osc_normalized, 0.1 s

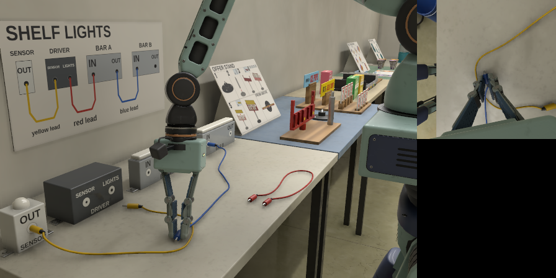R 435 164 802, -6 17 -98, 94 34 0, 11. Base. Camera -6 778 1200, 50 -83 -27, -86 -52 0

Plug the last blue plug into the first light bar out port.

[0.016, -0.027, 0.075, 0.000, 0.000, -0.069, 1.00, 0.000, 0.000, 0.000]
